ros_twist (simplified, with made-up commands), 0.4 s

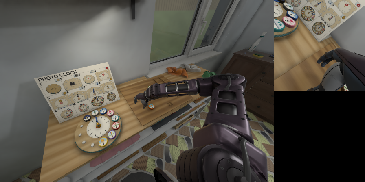R 459 -260 66, -1 0 -100, 96 28 -1, 63, tips 12 1 104, 20 77 106, 5 77 105, -8 34 55, -18 33 50. Base. Camera 123 -45 556, 64 -37 -67, -50 -87 0

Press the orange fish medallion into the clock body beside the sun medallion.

twist: {linear: {x: -0.048, y: -0.168, z: -0.023}, angular: {x: 0.00, y: -0.02, z: 0.48}}
gripper: {position: 0.063}
thumb: {thumb_x: 0.000, thumb_y: 0.000, thumb_z: 0.000}
index: {index_x: 0.000, index_y: 0.000, index_z: 0.000}
middle: {middle_x: 0.000, middle_y: 0.000, middle_z: 0.000}
ring: {ring_x: 0.000, ring_y: 0.000, ring_z: 0.000}
little: {little_x: 0.000, little_y: 0.000, little_z: 0.000}
cmd_vel: {linear: {x: 0.000, y: 0.000}, angular: {z: 0.000}}
